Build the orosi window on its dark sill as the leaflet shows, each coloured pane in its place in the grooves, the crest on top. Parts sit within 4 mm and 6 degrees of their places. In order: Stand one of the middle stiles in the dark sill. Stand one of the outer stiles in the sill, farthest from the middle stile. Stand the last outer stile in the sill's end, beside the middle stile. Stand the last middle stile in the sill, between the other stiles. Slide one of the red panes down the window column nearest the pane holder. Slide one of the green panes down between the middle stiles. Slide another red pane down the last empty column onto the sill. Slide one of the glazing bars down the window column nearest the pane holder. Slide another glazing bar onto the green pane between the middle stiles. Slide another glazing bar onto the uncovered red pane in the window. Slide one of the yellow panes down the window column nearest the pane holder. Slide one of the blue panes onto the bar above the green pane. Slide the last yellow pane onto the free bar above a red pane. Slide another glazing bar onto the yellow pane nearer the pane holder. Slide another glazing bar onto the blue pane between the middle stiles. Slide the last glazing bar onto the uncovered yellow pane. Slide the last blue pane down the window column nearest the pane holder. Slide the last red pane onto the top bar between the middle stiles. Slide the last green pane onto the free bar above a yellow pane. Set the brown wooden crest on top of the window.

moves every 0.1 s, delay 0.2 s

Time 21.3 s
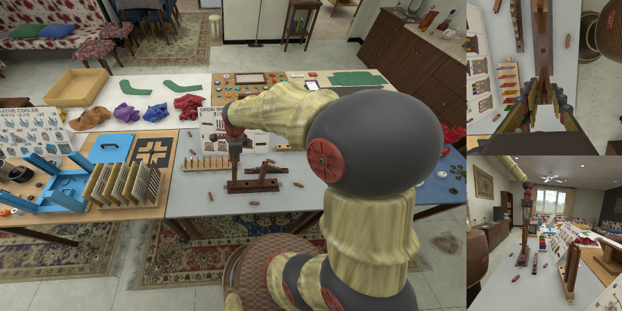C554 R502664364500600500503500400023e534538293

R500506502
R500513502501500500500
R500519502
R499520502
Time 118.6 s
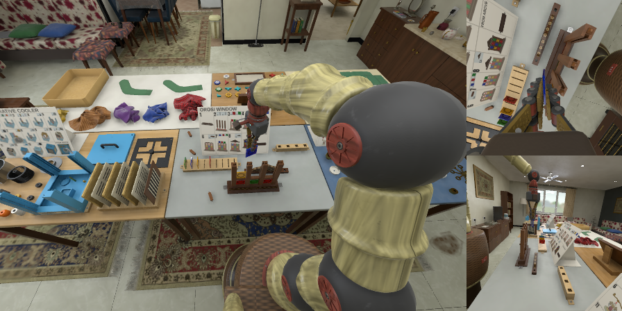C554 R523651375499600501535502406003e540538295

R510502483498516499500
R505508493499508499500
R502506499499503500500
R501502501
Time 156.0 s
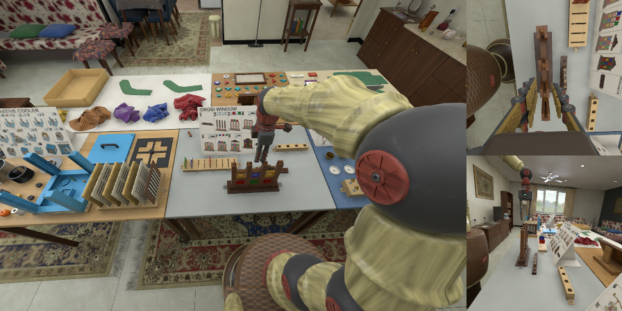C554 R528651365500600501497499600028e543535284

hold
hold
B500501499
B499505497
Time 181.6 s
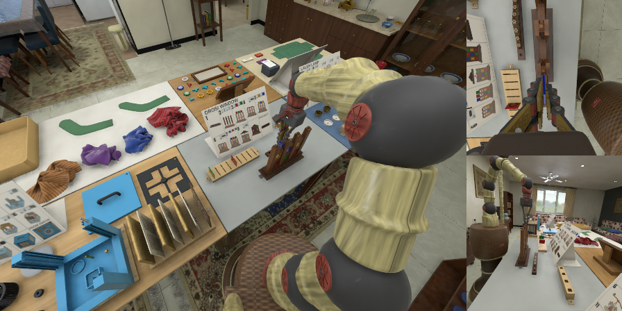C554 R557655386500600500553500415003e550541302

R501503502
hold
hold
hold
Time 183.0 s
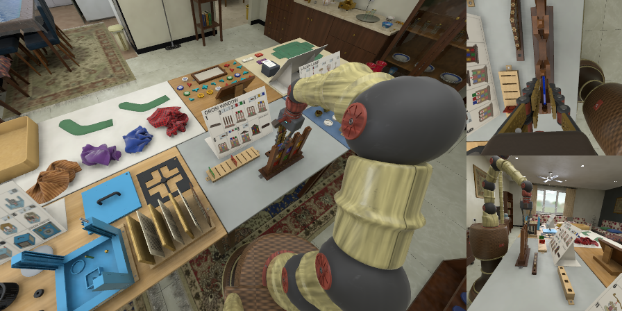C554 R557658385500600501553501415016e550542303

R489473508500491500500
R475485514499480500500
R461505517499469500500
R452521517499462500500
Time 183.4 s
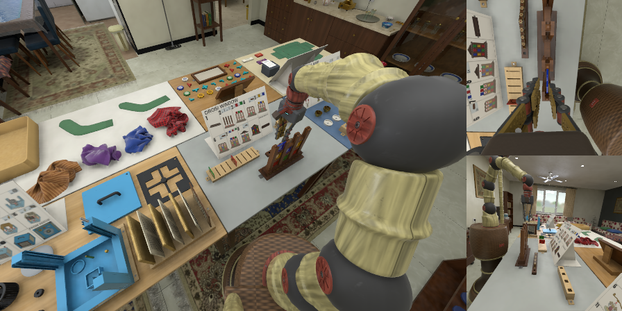C554 R554648387500600501560501420016e549539300

R449533512500459500500
R449539508500458501500
R451542505500459501500
R452544504500459501500
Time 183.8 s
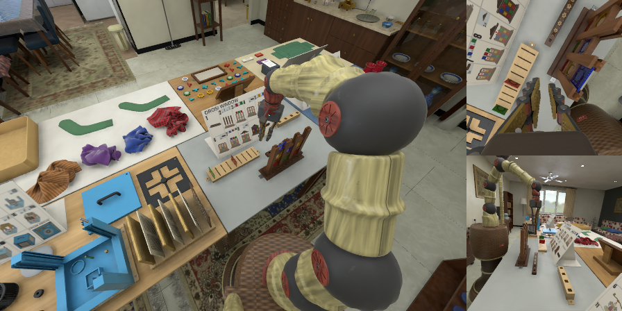C554 R535656392500600500592500461016e543543307

R453546504500460501500
R454547504500461501500
R458548504501465501500
R464549503501470501500
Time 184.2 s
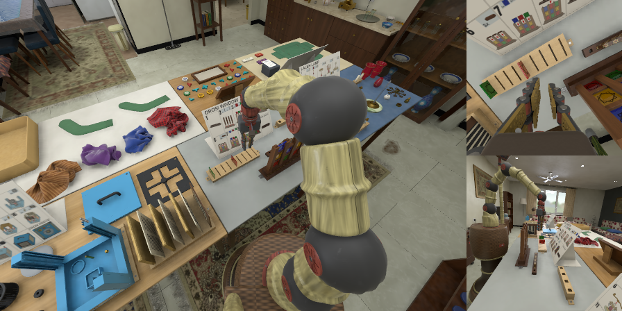C554 R516674394501600499599499516016e535550316

R475546502501479501500
R487542502500488501500
R496534502
R500527502
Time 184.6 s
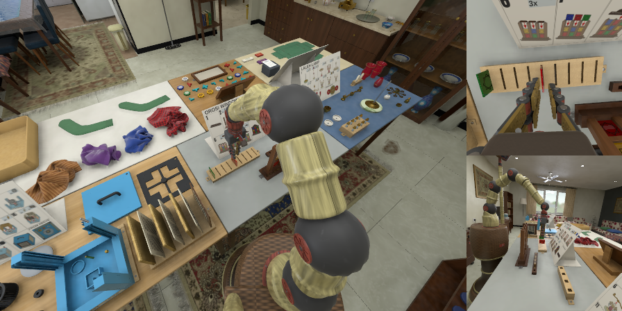C554 R503692395501600500586499551016e527559325

R501518502
R501509501
hold
hold
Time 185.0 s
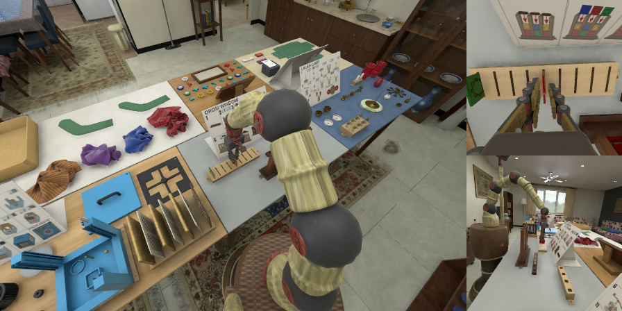C554 R502702395500600500585500553016e525565330

hold
R501502502500500500484
hold
hold
R500501502
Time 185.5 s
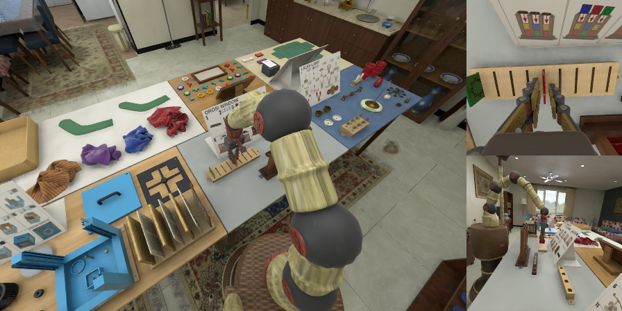C554 R503702395500600500585500553016e525565330

hold
hold
hold
hold
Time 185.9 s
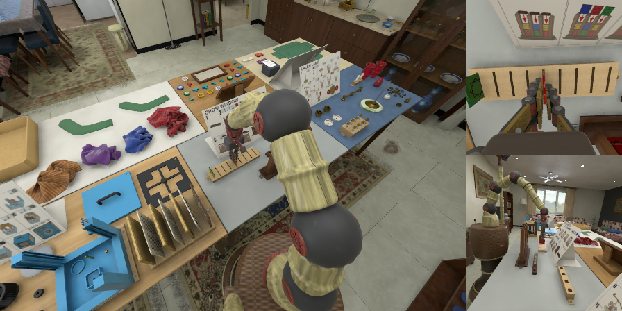C554 R503702395500600500585500553004e525565330

R501499502
R501493502
R501484502
R503473502500502500500
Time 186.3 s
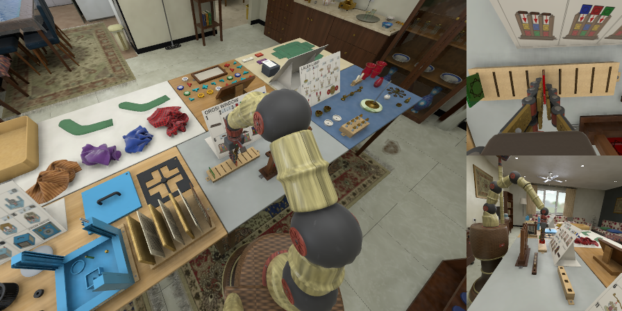C554 R503702395500600500585500553003e525565330

R509464502500506500500
R521458503500513500500
R533454504499521500500
R541454505499527500500
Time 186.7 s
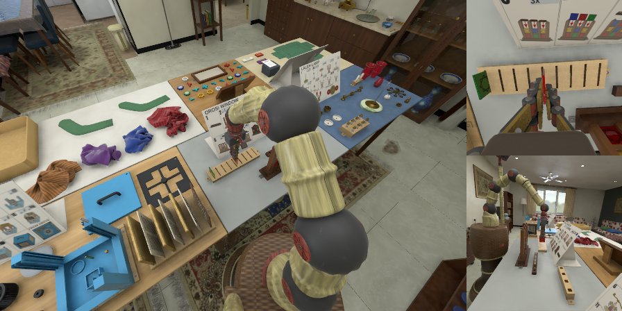C554 R504692395500600501587499550003e527559325

R546456505499530500500
R547458505499531500500
R548458505499531500500
R549459505499532499500
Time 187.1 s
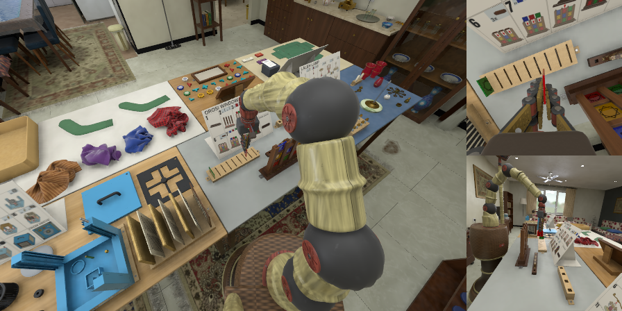C554 R519673395499600501598501518003e536550317

R549459506499532499500
R549459506499532499500
R550460505499533499500
R552462503499533499500
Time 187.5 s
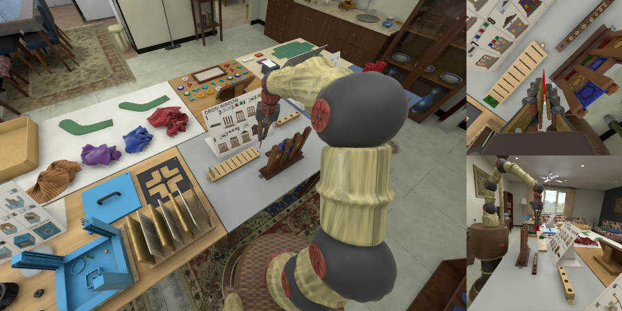C554 R538656396499600500597501474003e544545311

R553465502499533500500
R552475500499531500500
R547486499500527499500
R533501499499519499500
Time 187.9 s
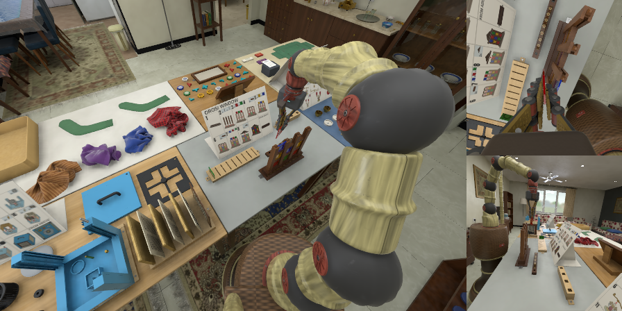C554 R558640396499600500575501434003e550541306

R519509500500511499500
R507510501
R502504501500501499500
hold
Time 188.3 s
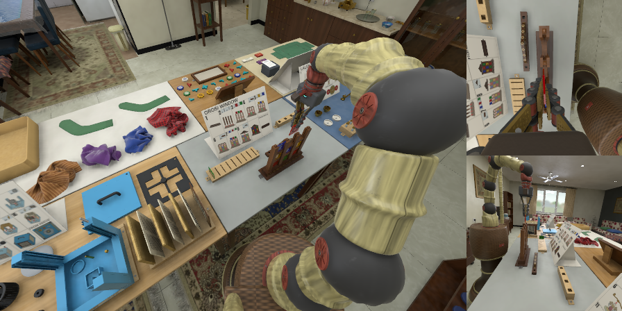C554 R572638395499600500554501416003e554541306

hold
hold
R500506503
R500510502
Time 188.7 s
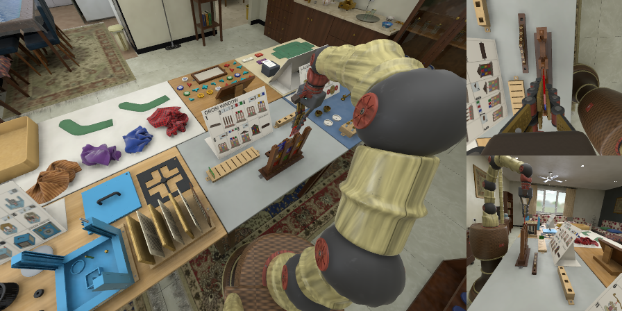C554 R572639395500600500553500415003e554541306

R500515502
R501516502
R501520502
R501525502
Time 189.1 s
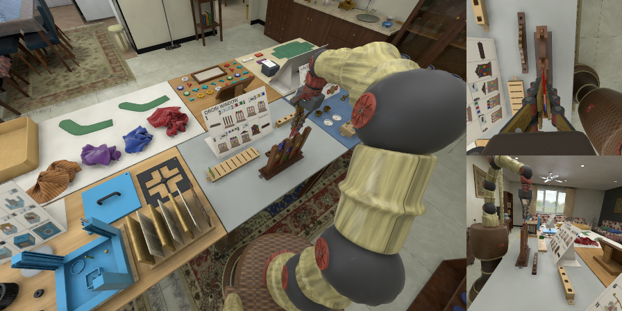C554 R572642395499600500553500415003e555542306

R500531502
R500532502
R501526502
R501516502
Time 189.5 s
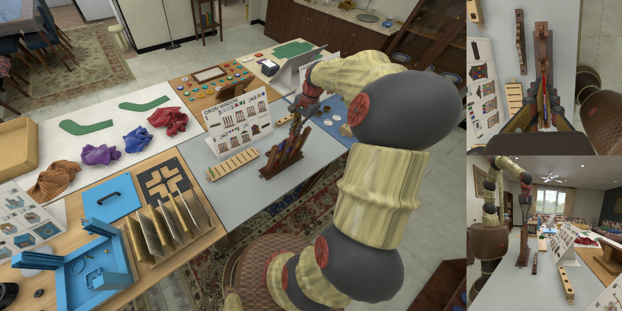C554 R572652395499600500553500415003e555544310

R501507501
hold
hold
R500501502
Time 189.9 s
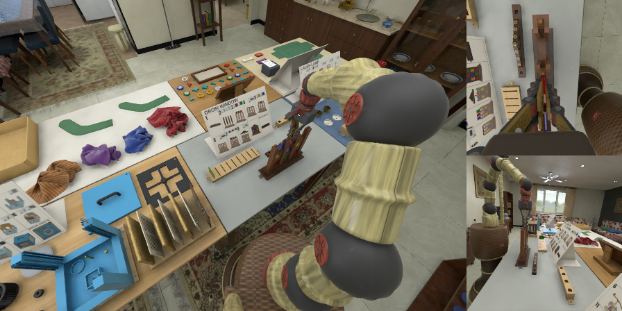C554 R572659395499600500553500415003e556546311

hold
hold
R501501502500500500510
hold
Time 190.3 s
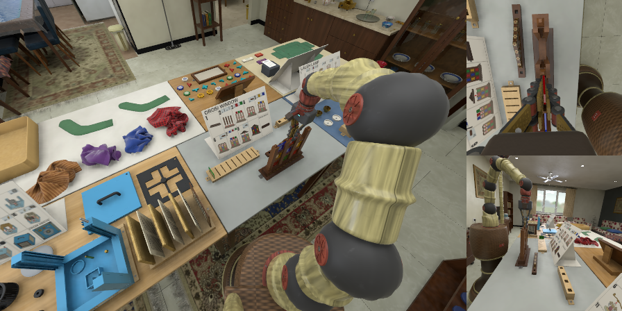C554 R572659395499600500553500415003e556546312

hold
hold
hold
hold
R500499502
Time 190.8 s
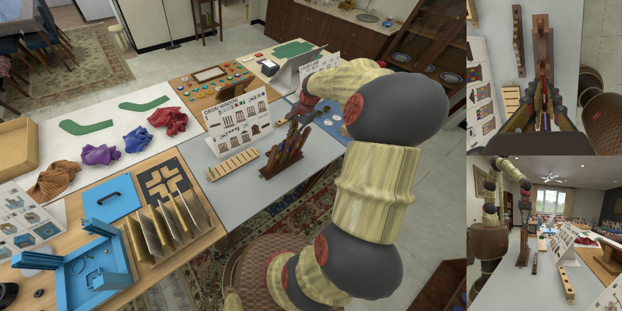C554 R572659395500600500553500415013e556546312

R500493502
R500485502
R499476502
R494471501500498500500
